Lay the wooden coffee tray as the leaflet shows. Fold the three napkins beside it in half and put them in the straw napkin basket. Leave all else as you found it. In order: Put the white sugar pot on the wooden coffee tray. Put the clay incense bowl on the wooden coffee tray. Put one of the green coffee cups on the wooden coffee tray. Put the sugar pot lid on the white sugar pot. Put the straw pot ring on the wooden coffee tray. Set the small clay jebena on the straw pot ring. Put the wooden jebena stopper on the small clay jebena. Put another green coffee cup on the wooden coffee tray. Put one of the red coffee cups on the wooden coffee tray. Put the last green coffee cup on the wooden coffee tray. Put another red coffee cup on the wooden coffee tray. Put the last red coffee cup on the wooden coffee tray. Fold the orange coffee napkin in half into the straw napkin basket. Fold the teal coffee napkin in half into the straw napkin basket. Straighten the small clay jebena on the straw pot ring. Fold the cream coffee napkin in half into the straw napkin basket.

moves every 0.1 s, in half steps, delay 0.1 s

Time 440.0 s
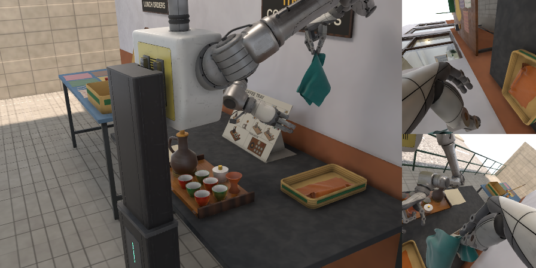C521 R608566639500600500416500554000t517540636i527553635m508554636r489547560e604504548 L577634616577550540454500589059t512486634i526411635m507411635r489456571e472626680

Rt502520493
Rt502520493
Rt502520493
Rt502520493 Lt501497500i500502500m500502500
R499494496500498500500t502520493 L502490499t501493500i500505500m500505500e504500499
R499490498500496500500t502520493 L504480501t502490500i500509500m500508500e506504494
R499486498500492500500t502520493 L509470503t502490500i500510500m500510500e512504492
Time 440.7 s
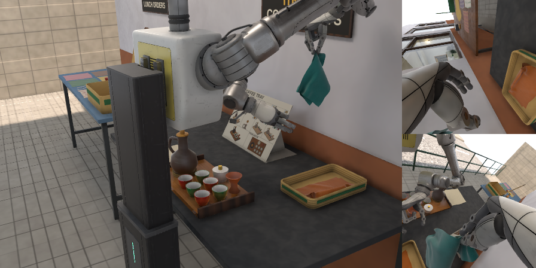C521 R608566639500600500415500553000t517540636i527553635m508554636r489547560e604504548 L578633616577550540454500589054t513484634i526413635m507413635r489456571e472626680

R499482498500490500500t502520493 L512462504t501496500i500505500m500505500e523496499
R501478497500488500500t502520493 L516454505t500497500i500504500m500505500e534486508
R501476497500488500500t502520493 L518450504i500501500m500501500e540478512
R501474497500488500500t502520493 L519448506t500493499i500504500m500504499r500500498e542474513
